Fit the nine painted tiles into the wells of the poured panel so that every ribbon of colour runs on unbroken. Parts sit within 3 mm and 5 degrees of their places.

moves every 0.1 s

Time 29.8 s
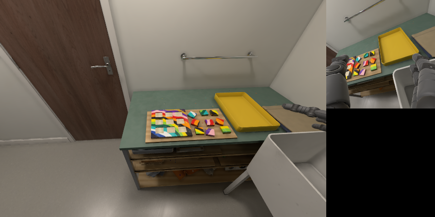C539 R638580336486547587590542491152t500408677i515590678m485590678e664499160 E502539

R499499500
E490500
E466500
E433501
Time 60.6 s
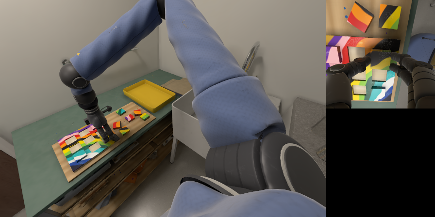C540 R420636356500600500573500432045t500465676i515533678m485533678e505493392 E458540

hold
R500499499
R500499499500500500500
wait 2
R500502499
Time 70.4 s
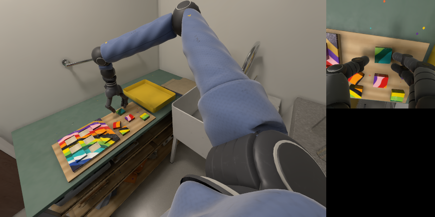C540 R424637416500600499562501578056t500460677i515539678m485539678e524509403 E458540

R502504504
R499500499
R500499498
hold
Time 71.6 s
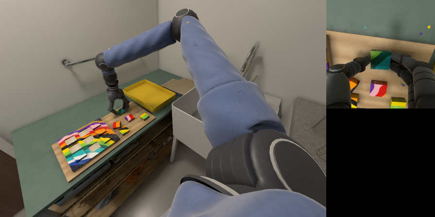C540 R424644417500600500563500578048t500464677i515534678m485534678e523515404 E458540

Rt500501500i500499500m500499500
Rt500504499i500497499m500497499
Rt500507498i500495499m500495499
R500498499t500510497i500492498m500492498
R500494499
R500489499t500510498
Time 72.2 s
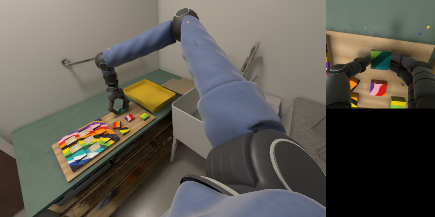C540 R424643417500600500563500578045t500466676i515534678m485534678e524515404 E458540

R499484497500501500500i500492498
R499479494500504500500
R497478483500511499500
R494479470500518499500
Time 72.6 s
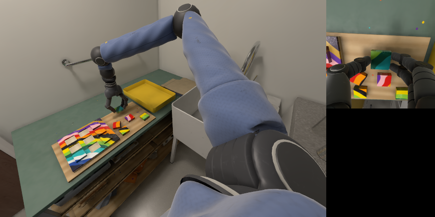C540 R423635412500600500572500570045t500466676i515533678m485534678e524511403 E458540

R490484457500525500500
R489489449500531500500e490500499
R489494446500533500500e485502499
R488495446500534500500e482505499
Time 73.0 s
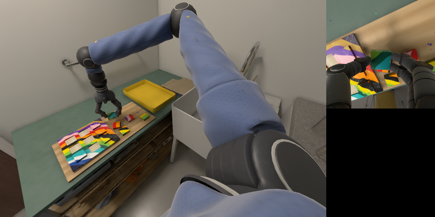C540 R418631390500600501595500530045t500466676i515533678m485534678e520511403 E458540

R488498447499534500500e481507499
R488499448499533500500e478507498
R489500447499533500500e477508498
R489502447499533500500e474509497
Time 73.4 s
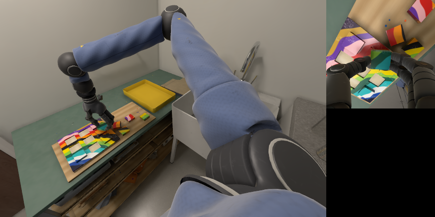C540 R413631370500600501599500485045t500466676i515533678m485534678e510513402 E458540

R489504447499533500500e471511496
R488507447499533500500e469512495
R490508455499529500500e472505493
R493507466499522500500e477494490
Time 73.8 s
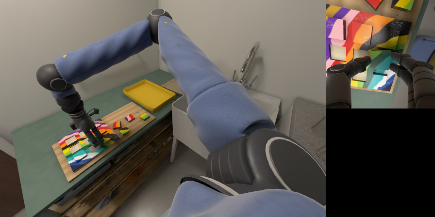C540 R408635347500600500578500438045t500466676i515533678m485534678e497515399 E458540

R496505480500513500500e486494493
R499503491500505500500e495499498
R500501497
hold
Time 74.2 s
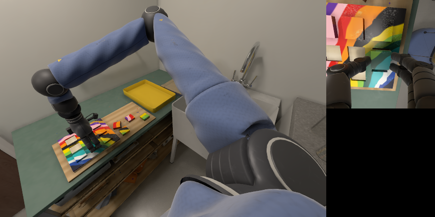C540 R407636343500600500573500432045t500466676i515533678m485534678e492513396 E458540

hold
hold
R500503499500501500500
R500507499
R500507499
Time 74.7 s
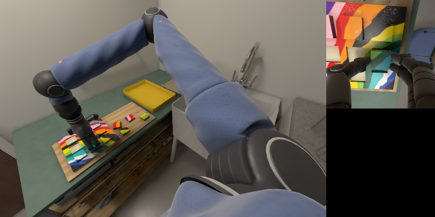C540 R407638343500600500573500431045t500466676i515533678m485534678e492515397 E458540

R500504499t500507498i500494499m500494499
R500502499t500502500i500498500m500498500
R500501498t500499500i500501500m500501500
Rt500498500i500502500m500502500
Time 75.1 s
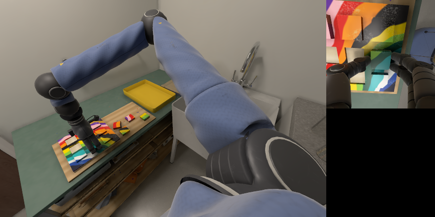C540 R407640343500600500573500431047t500464677i515534678m485534678e491516397 E458540

R500500499t500497500i500503500m500504500
Rt500497500i500504500m500504500
Rt500497500i500503500
hold
